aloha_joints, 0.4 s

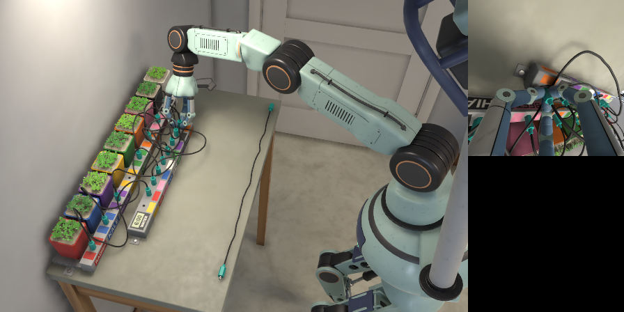R joints 24 62 36 27 85 -118, 617 -171 894, -1 43 -90, 2 90 43, 8, tips 0 -11 141, 10 7 144, -10 8 145. Torso joints 250. Base. Camera 214 810 1909, 16 -65 -74, -97 -23 0
[0.411, 1.082, 0.630, 0.463, 1.488, -2.052, 0.06, 0.000, -0.011, 0.141, 0.010, 0.007, 0.144, -0.010, 0.008, 0.145, 0.250, 0.000, 0.000, 0.000]

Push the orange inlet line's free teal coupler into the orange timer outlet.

[0.414, 1.079, 0.606, 0.463, 1.516, -2.042, 0.30, 0.000, -0.035, 0.148, 0.023, 0.013, 0.147, -0.023, 0.013, 0.147, 0.250, 0.000, 0.000, 0.000]
